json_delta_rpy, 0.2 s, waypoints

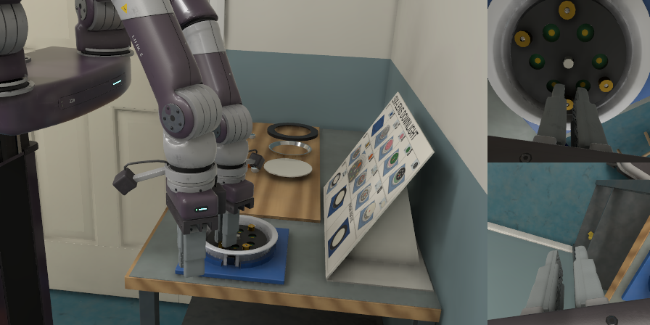R 473 -321 138, 1 0 -100, -60 80 0, 17. L 451 -83 51, -1 0 -100, 85 -53 0, 12. Base. Camera 718 -951 553, -25 90 -36, 96 28 4

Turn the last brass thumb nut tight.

{"right": {"position": {"x": 0.3, "y": -0.1, "z": -0.2}, "rotation": {"roll": 0.0, "pitch": -0.1, "yaw": 0.1}}, "left": {"position": {"x": 2.2, "y": -0.9, "z": -0.9}, "rotation": {"roll": 0.0, "pitch": 0.1, "yaw": -13.0}, "grip": 0.07}, "base": {"forward": -0.1, "left": -0.8, "turn_left": 0.0}}
